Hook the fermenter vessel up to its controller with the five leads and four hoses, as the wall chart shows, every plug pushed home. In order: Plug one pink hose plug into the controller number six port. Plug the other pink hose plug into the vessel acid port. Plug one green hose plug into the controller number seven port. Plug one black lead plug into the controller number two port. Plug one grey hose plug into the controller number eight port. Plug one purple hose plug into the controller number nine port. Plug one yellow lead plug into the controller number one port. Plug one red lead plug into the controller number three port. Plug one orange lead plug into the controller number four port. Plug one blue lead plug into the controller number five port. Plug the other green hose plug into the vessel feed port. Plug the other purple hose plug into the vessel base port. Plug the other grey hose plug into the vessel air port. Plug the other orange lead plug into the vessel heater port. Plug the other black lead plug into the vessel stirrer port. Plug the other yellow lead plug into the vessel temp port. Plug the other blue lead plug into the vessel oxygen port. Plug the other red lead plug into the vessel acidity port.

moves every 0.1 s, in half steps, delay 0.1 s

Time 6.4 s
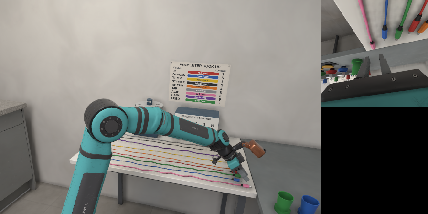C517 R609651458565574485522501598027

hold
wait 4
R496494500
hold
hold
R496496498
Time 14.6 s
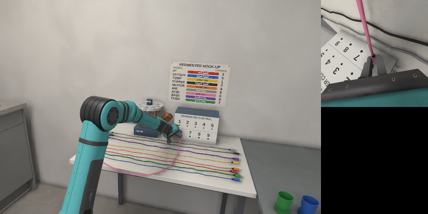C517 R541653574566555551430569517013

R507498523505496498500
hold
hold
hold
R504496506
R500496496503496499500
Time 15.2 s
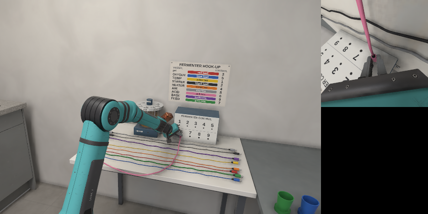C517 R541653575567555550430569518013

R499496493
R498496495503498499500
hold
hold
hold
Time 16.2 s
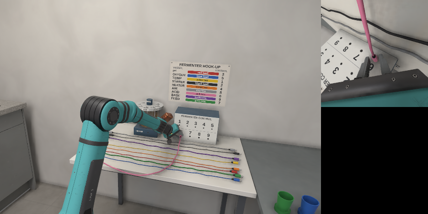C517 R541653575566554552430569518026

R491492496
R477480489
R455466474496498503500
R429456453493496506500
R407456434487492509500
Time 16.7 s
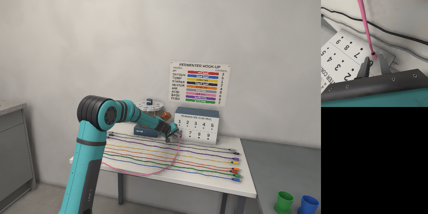C517 R537650573566555552429569517026

R391466417483488512500
R380474412479484517500
R375484410477480520500
R371490412478476523500
R364492418480472524500
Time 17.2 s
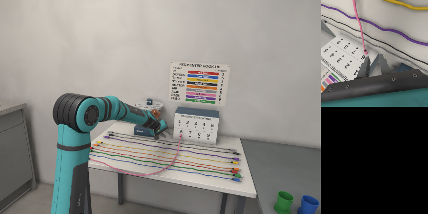C517 R515644556555567550422563501026

R360492422479468525500
R357490428480466528500
R355490431482464529500
R354490435484462530500
R356490439487460532500
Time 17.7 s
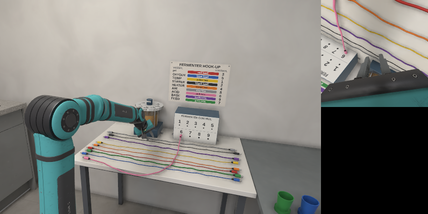C517 R487643542531581550415548476026

R358490439489458532500
R363488444491458533500
R369490445491458533500
R372490448494458532500
R375490450496456531500
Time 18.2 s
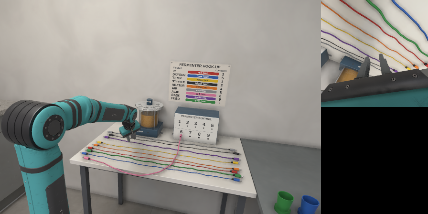C517 R459641530499588548418527449026

R379492452498456532500
R384492451500458533500
R387492453502458534500
R389494454502458534500
R391496455504458533500
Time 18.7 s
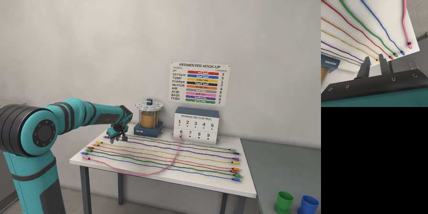C517 R435640521467584543433511427026

R393498456504458533500
R394502457506460534500
R396508457506460534500
R402522460506462534500
R407540463507464532500
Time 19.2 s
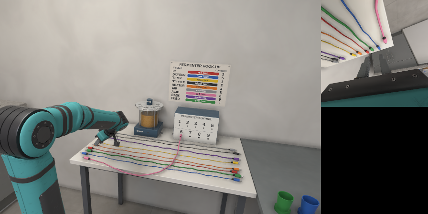C517 R414641512439572532455502411026

R426550469506472525500
R450552479505482518500
R473542487
hold
R495510496499498502500
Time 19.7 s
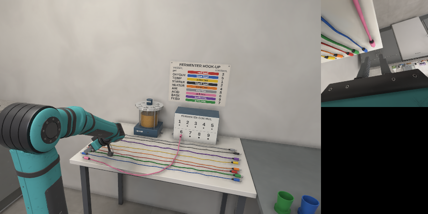C517 R402650508425561524469500405026

hold
hold
hold
R498512499
R498526499
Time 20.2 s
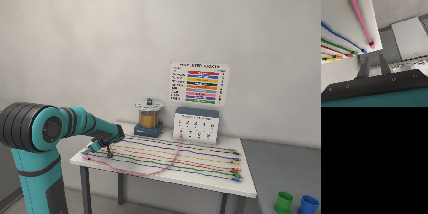C517 R401651507425561524469499405026

R498540499
R499546497
R499542497
R499532497
R501518498
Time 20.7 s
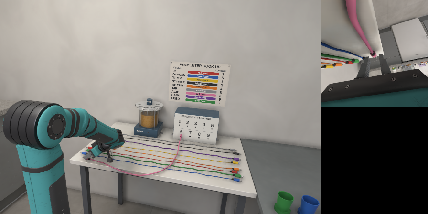C517 R401659507425561524469499405026

R501510498
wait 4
R499498497500500500474
hold
hold
hold
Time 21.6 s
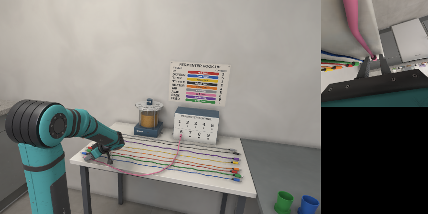C517 R401661507425561524469499405026

hold
hold
hold
hold
R500488500
R502470501
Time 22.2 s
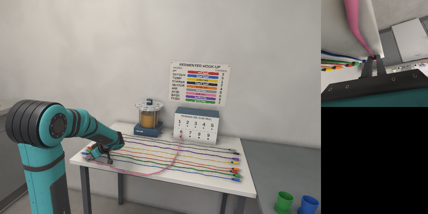C517 R401661507425561524469499405012

R505442504501498498500
R510412507502498496500
R520390518502494490500
R533380529503492484500
R546384544505488476500
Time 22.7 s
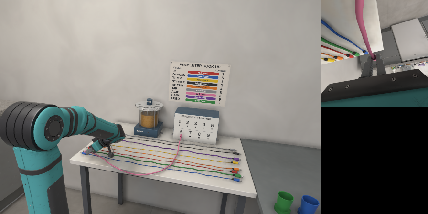C517 R402649509426563523471500404011

R559392557506486469500
R570408567508484464500
R578422573508482460500
R583436577507482457500
R585444578508482455500
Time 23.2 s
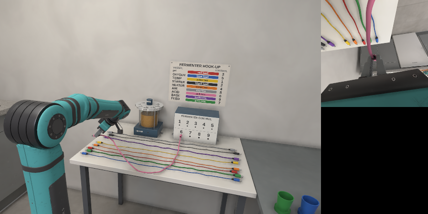C517 R414629520438576519481509402011

R586448580506482454500
R588450581506482454500
R589450582506482454500
R589452584506482454500
R590452585507482452500
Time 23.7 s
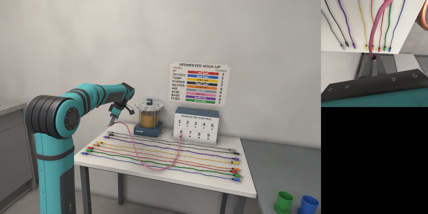C517 R432619537462591516498516401011

R590450587507482452500
R592450586507484452500
R591450588506484454500
R591450588506484454500
R591448588505484452500
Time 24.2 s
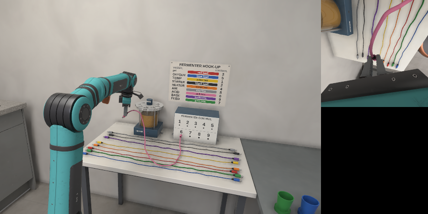C517 R451609554491598517516518403011

R592448590505484452500
R592446590505486452500
R592446590505486452500
R592446590505486452500
R591450592503486451500
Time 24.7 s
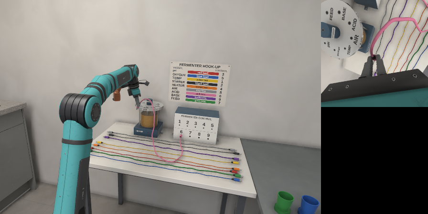C517 R469599573521596520532513406011

R591456594503488451500
R584476589504488453500
R575504580504490458500
R558528561504492469500
R536540537503496479500
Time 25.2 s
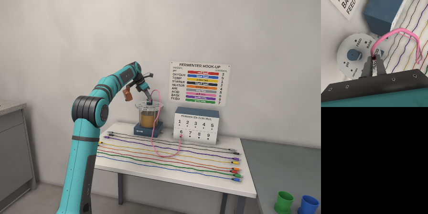C517 R487592591548584525542503409011

R518536518
hold
hold
hold
hold
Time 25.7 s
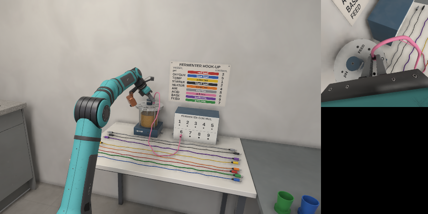C517 R492598596555579527544500410011

hold
R499498497
hold
R499502497
R500510496
R500516496
R500520496498500499500
R501520498
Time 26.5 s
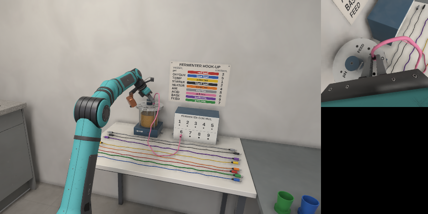C517 R492600596555579527544500410011

R501520498
R501520498499500502500
R503522499
R504528502497500505500
R505534503
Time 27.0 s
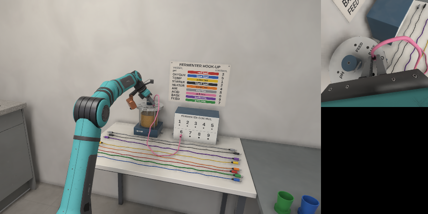C517 R492603596556578527544500410011

R505536503496500505500
R507542503495500506500
R507544503
R507544503
hold
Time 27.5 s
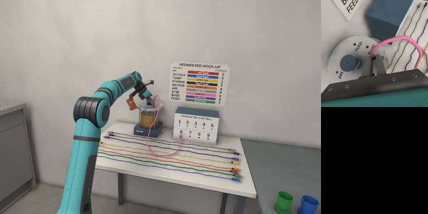C517 R492605596555579527544500410011

R507536503
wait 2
R504514502496500503500
R501498498500500500500
R499492497
hold
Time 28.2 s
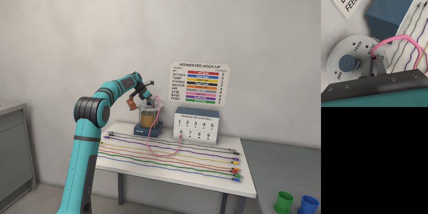C517 R492605596555579526544499410012

hold
R499492497503500499515
hold
hold
R502496496500500500500
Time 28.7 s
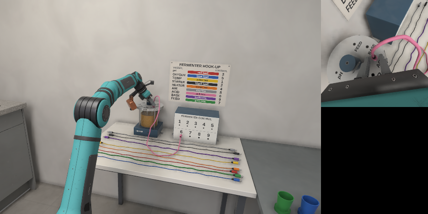C517 R492605596555579527544500410027

R500496496
R487488490
R475478479502504501500
R463470456508512502500
R462468435514524502500
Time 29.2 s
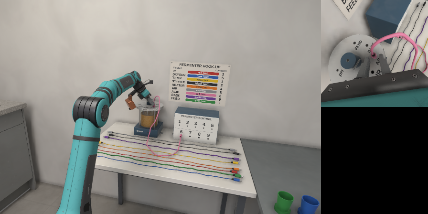C517 R489603595555579527543500410027

R471476422522532504500
R486488418524538505500
R500498420529540505500
R509504425529540505500
R517508426531538504500
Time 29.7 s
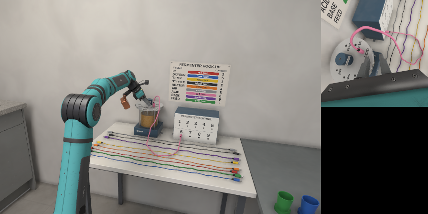C517 R485600580560576526521516404027

R522510426531538504500
R527512429531538504500
R533512431531538504500
R536514433531538504500
R540514435531538504500
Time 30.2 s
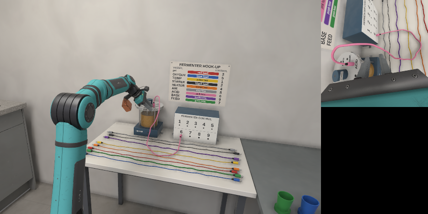C517 R490603566565572525494538407027

R542514436531538504500
R547514438531538504500
R550514437531538504500
R553514439531538504500
R555514440531538504500
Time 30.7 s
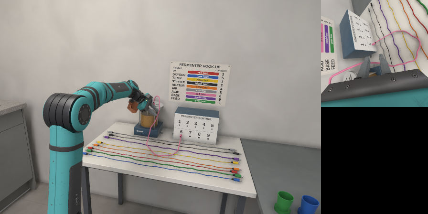C517 R499606553569568523470556423027

R557516441531538504500
R559516442532538502500
R559516442534538503500
R561514442534536503500
R562516443532536502500
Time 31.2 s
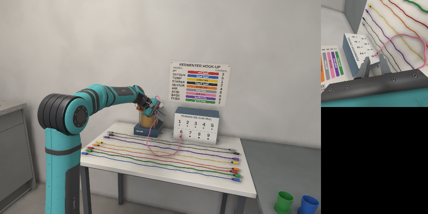C517 R511610542573565519451570449027

R564516444532536502500
R566518445532538502500
R566516445533538500500
R567518448533538500500
R567516448533536500500
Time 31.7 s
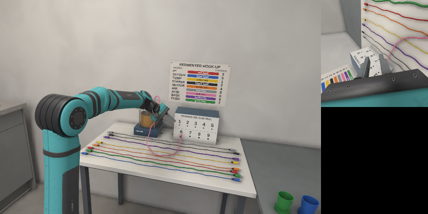C517 R524614531577562514440578480027

R569518448533536500500
R570518447533536500500
R569518448533538500500
R571518449533538500500
R571518449534536498500
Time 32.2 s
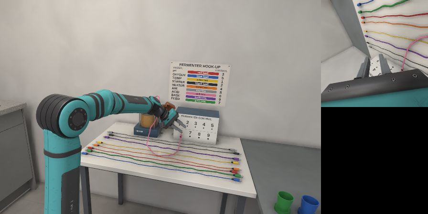C517 R539618521579560509439578515027

R571520449534536498500
R571518449534536498500
R571518449534536498500
R572518450534536498500
R571520452534536498500
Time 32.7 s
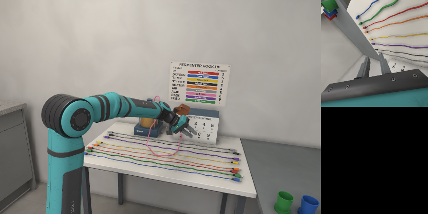C517 R553622511581559502448571548027

R571520452535536497500
R571520452533536496500
R571520452533536496500
R571520454535536497500
R573522453535536497500
